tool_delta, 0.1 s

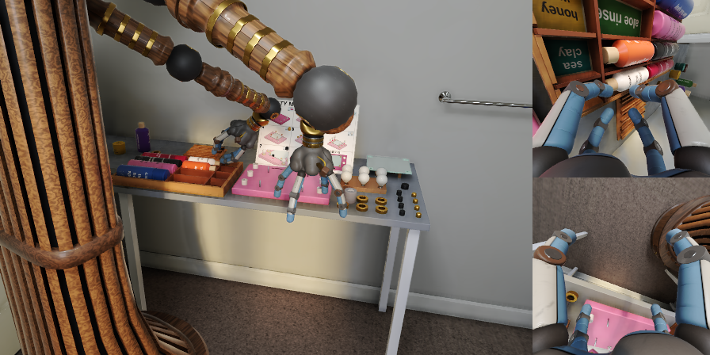R 136 558 1094, 0 100 0, -84 0 55, 195, tips 0 -110 179, 109 0 179, 0 109 179, -109 0 179. L -173 584 1569, -69 71 16, -64 -50 -58, 48, tips 0 34 179, 34 0 179, 0 -34 179, -34 -1 179. Base. Camera 653, 1 40 92, 100 -2 0

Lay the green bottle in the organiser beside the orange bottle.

R500500500t500500500 L499502496500500500501t500500500i501500500m500499500r500500500 B500500500
